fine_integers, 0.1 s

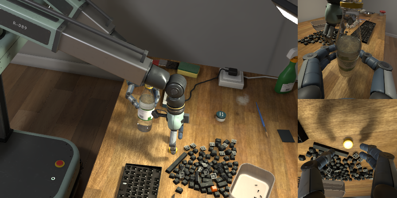R 743 -223 47, 13 -1 -99, 7 100 0, 61, tips 0 -40 145, 12 38 146, -12 38 146. L 614 -112 112, 45 -83 -34, -88 -48 0, 51, tips 0 35 145, 12 -33 146, -12 -33 146. Camera 712 -1261 1027, -6 79 -61, 98 15 9
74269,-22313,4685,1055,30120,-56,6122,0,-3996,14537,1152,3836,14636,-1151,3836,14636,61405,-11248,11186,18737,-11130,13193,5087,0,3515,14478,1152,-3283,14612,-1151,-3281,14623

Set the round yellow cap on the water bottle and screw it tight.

74193,-22339,4489,1055,30122,-55,5612,0,-3896,14537,1152,3736,14636,-1152,3736,14636,61404,-11272,11186,18739,-11139,13195,3606,0,1275,13920,1152,-1573,14253,-1152,-1456,14225
